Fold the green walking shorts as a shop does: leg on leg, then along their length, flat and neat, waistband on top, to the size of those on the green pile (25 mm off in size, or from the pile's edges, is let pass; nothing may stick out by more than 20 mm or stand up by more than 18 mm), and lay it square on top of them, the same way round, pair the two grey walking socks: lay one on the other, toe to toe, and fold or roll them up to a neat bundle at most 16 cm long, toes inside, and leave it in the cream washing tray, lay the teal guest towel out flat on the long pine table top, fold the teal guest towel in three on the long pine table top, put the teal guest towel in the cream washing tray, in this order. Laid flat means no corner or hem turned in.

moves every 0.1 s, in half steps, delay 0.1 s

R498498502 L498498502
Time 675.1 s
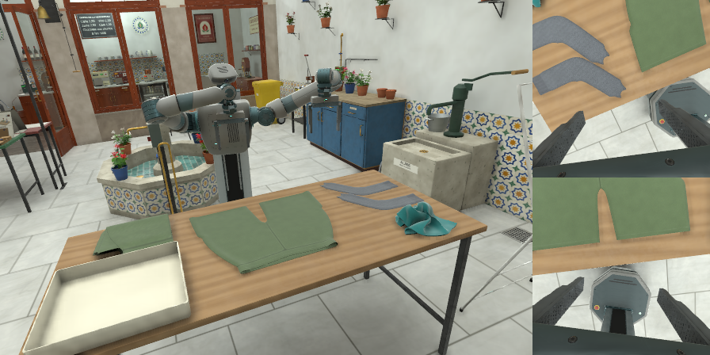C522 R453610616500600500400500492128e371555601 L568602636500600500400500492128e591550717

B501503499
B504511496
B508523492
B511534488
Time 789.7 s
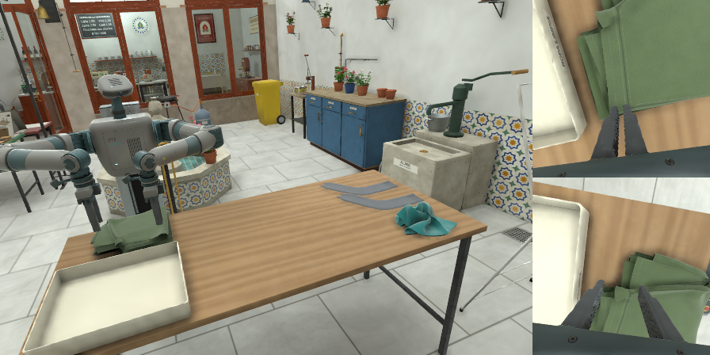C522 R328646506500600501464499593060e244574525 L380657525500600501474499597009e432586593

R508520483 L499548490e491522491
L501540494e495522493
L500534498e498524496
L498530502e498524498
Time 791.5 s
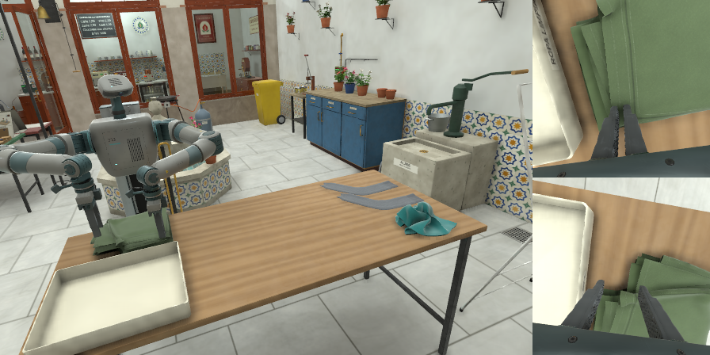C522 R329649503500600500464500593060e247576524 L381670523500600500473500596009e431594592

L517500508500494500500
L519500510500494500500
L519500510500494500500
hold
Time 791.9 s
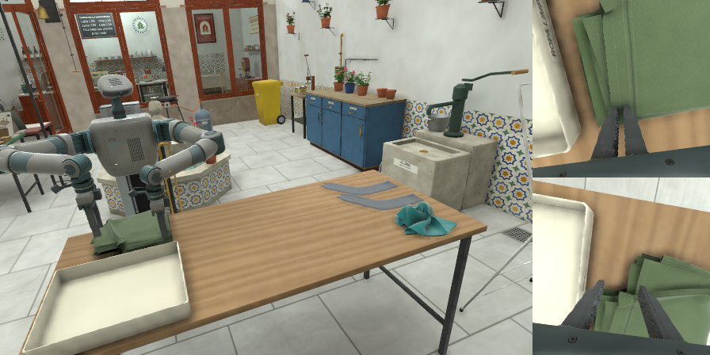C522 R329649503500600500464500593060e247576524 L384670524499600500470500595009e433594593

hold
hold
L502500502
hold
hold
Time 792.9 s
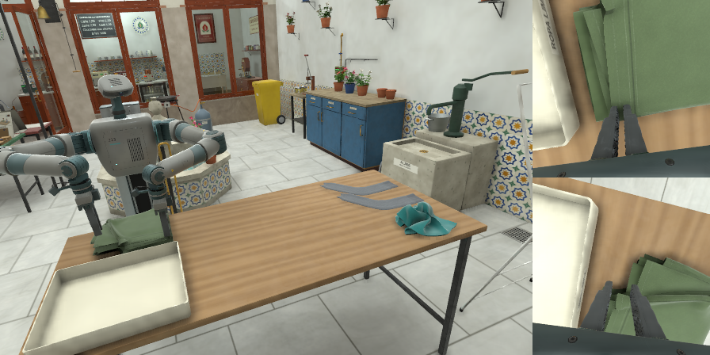C522 R329650503506600500455502589032e243578524 L386670524499600500468500595009e434594595

R494510503500460476500 L500484502
R493510505498460476500 L498484500
R494510503498460476500 L498482500
R493510505498460476500 L498482500
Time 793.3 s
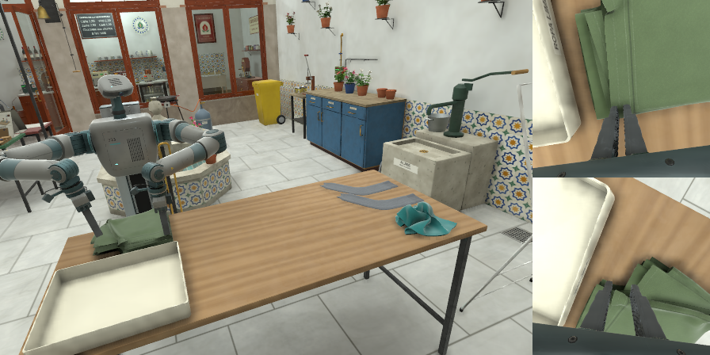C522 R328652504518598503438510577032e234583525 L386668524500600500468500595009e434593595

R493508505500460478500 L500482502
R493510505500460478500 L500484502
R493508505500460478500 L500484502
R493510505500460476500 L500484502
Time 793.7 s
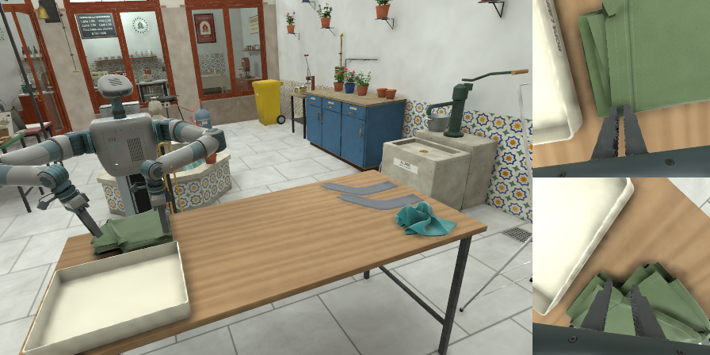C522 R327653504529595507424519562032e226589525 L386665524500600500468500595009e434591595

R493508505498462476500 L500484502
R499512506494462473500 L502484504500498500500
R505516507490464473500e471540509 L504484504
R509520507487466471500e473542510 L505484507
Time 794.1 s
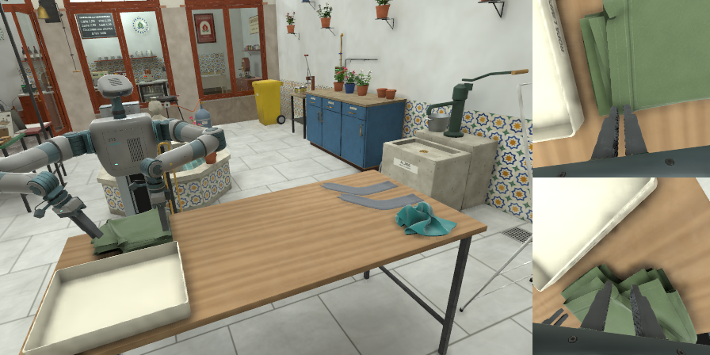C522 R327655505538592513416528546032e221595527 L386663524500600500468500595009e434590595

R511522509485466471500e471542511 L507484507500498500500
R511522509485466469500 L507486507
R513520509485466469500 L507486507
R513520507485466469500 L509484507500498500500
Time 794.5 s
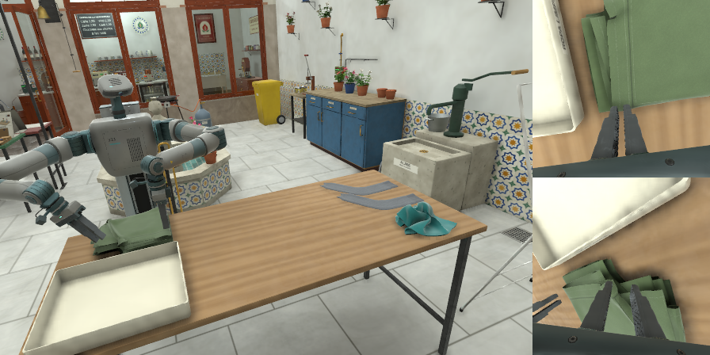C522 R328659506551585516415546525032e216601529 L386661525500600500467500594009e435589595

R511522509485466469500 L509484507
R511520509485466469500 L509484507500498500500
R511522509485466469500 L507486507500498500500
R511520509485468469500 L507486507
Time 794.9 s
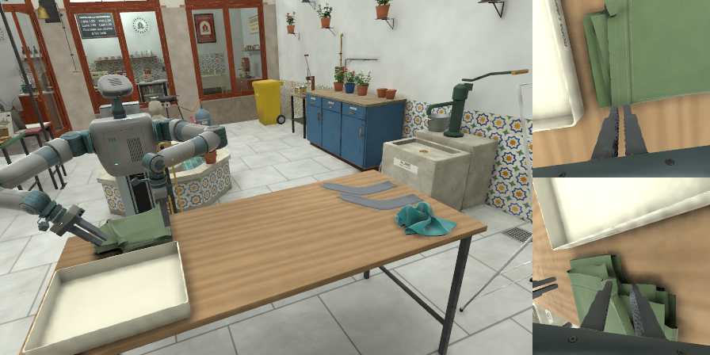C522 R330663507561577520421561504032e212610531 L388658525500600500466500594009e436588597

R511520511487468471500 L506486505500498500500
R513518511490478479500
R517516512493486487500 L502492504
R521512514 L502496504
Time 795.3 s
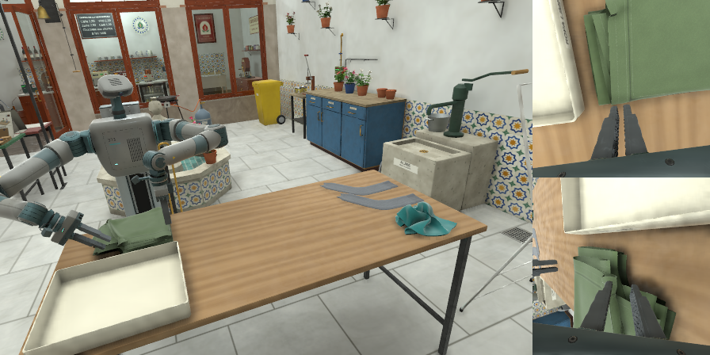C522 R332666508568568526433573487032e211618533 L389657526500600500465500594009e436587597

R521512514
R515510511500500500500
R511508509
hold
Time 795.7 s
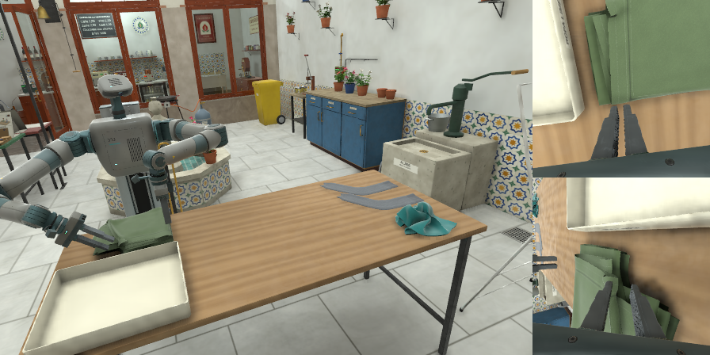C522 R334667509570567526435574484032e213620533 L389656526500600500465500594009e436587597

hold
R507506509
hold
L504500502
hold
L506498503
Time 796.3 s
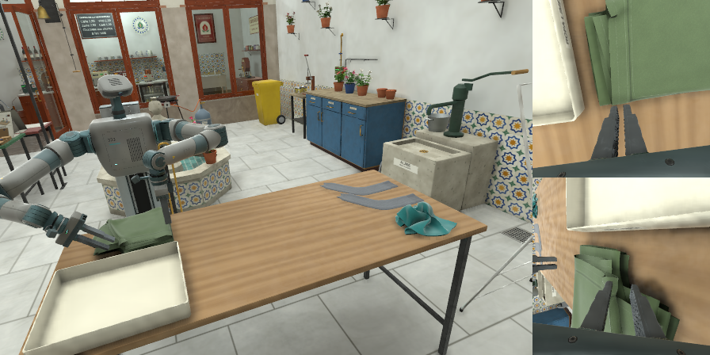C522 R334667509569567526435574484031e213619533 L389656526500600500465500594009e436587597

L504498502
hold
hold
R507500509
R509496511
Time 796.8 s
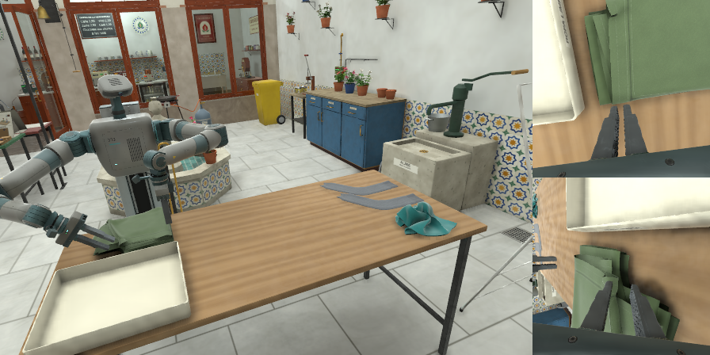C522 R334667509569567526435574484032e213619533 L389656526500600500465500594009e437587598

R515496513
R521496516
R523498514
R523498512
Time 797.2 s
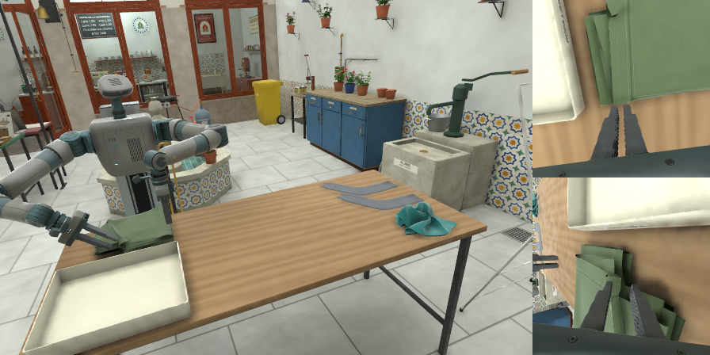C522 R336667510569567526435574484032e214620532 L390656526500600500465500594009e437587598

R523498510
R523498512
R523498512
R523498512e521494492
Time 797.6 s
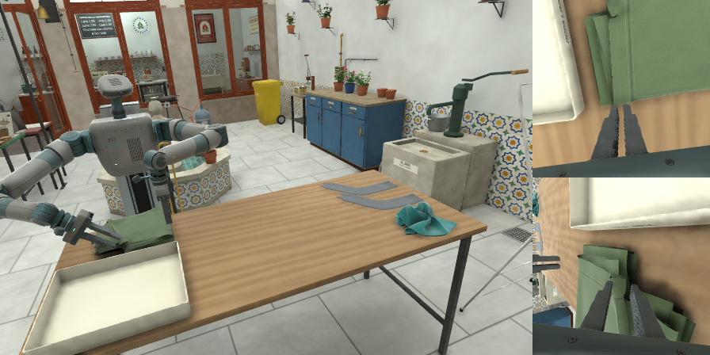C522 R340667512569567527435574484032e216620532 L389656526500600500465500594009e437587598

R525500510e523496492
R523500510e521498494
hold
R511498507
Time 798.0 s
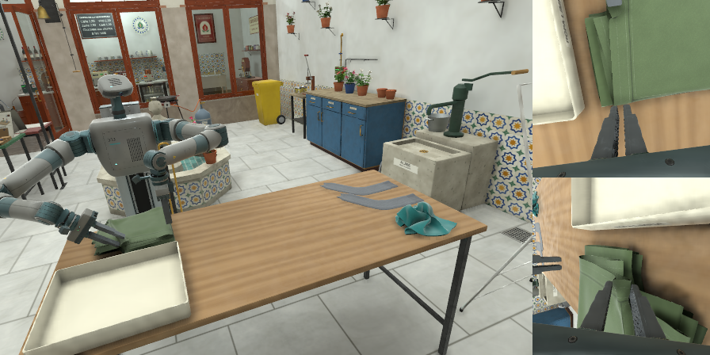C522 R343667513569567526435574484032e219619531 L389656526500600500465500594009e437587598

hold
hold
hold
hold
R504498504
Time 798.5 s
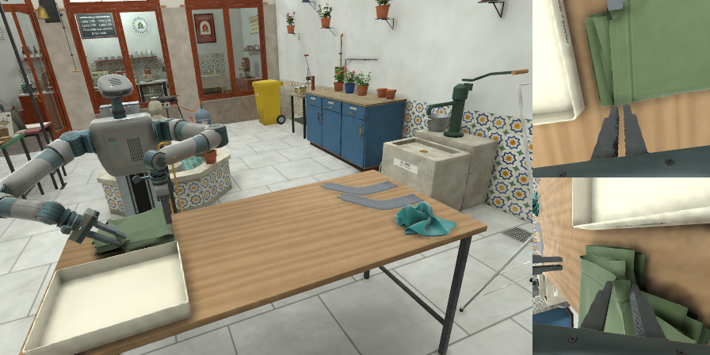C522 R344667514569567527435574484032e220619530 L389656526500600500465500594009e437587598

R508498505
R511498507
R513498507500500500488
R512500505
hold
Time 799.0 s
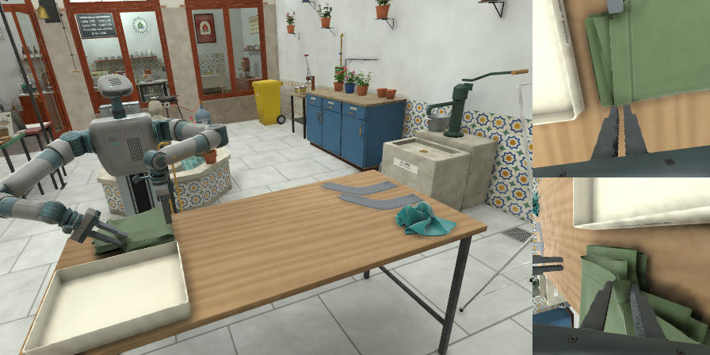C522 R345667514569567527435574484027e220619530 L389656526500600500465500594009e437587598

R502502500
R500502500500500500490
R498502500
R498504500
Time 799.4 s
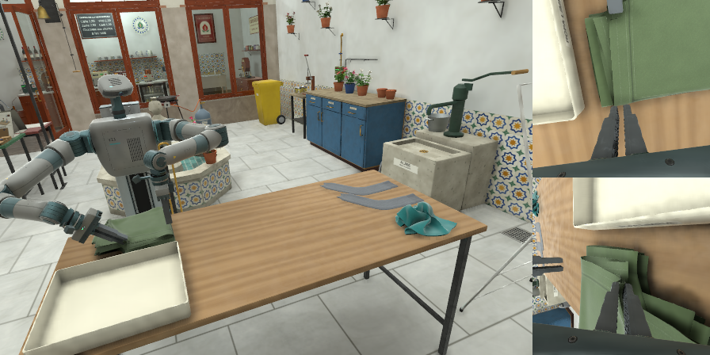C522 R346668514569567527435574484010e221619530 L390656526500600500465500594009e437587598

R496504502
R496504502500500500495
R496502502500500500495
R496502500
